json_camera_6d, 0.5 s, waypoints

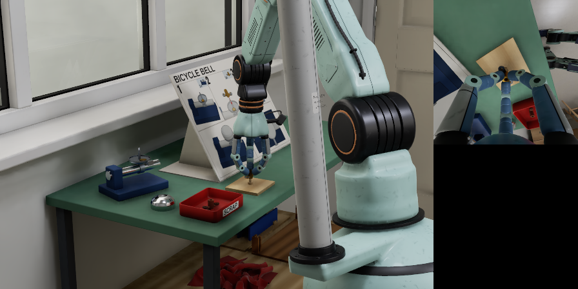R 84 60 1797, 0 96 28, -1 28 -96, 8, tips 0 -11 146, 11 6 146, -11 6 146. Camera 612, -1 -96 -28
{"arm": {"position": [0.084, 0.060, 1.797], "rotation": [1.000, 0.000, -0.007, -0.007, 0.283, -0.959], "gripper": 0.008, "thumb": [0.000, -0.011, 0.146], "index": [0.011, 0.006, 0.146], "middle": [-0.011, 0.006, 0.146]}}

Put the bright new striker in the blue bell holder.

{"arm": {"position": [0.069, -0.020, 1.773], "rotation": [1.000, -0.007, 0.015, 0.016, 0.283, -0.959], "gripper": 0.000, "thumb": [0.000, -0.002, 0.142], "index": [-0.001, 0.000, 0.139], "middle": [0.002, -0.001, 0.138]}}
